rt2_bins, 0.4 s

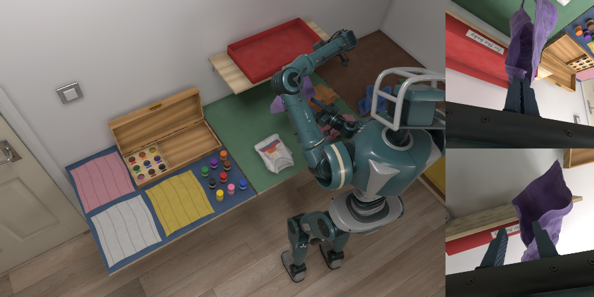R 449 48 291, 90 44 -3, -44 90 0, 40. L 497 95 517, 47 36 -81, -60 80 0, 2. Base. Camera -435 775 1570, 51 -18 -84, -31 -95 2

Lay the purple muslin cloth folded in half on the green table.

0 148 137 127 128 128 128 161 128 128 128 128 128 128 253 128 128 128
